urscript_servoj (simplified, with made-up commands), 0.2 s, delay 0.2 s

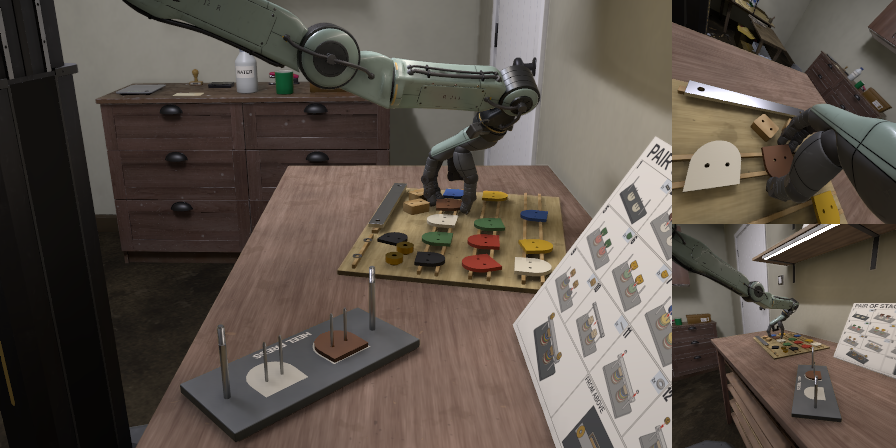R joints -24 57 28 32 -104 -120, 603 335 28, 0 0 -100, -83 56 0, 56, tips 19 18 149, 31 92 150, 8 94 150, -14 49 74. Torso joints 627. Base. Camera 737 -925 452, -27 90 -35, 96 28 -2
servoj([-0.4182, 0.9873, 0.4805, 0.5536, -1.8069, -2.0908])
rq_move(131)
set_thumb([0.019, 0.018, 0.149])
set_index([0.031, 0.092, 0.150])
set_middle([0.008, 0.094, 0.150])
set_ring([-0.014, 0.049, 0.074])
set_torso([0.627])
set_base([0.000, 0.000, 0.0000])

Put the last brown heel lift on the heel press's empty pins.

servoj([-0.4175, 0.9910, 0.4705, 0.5524, -1.8011, -2.0942])
rq_move(165)
set_thumb([0.020, 0.028, 0.148])
set_index([0.031, 0.088, 0.150])
set_middle([0.008, 0.087, 0.149])
set_ring([-0.014, 0.050, 0.070])
set_torso([0.630])
set_base([0.000, 0.000, 0.0002])
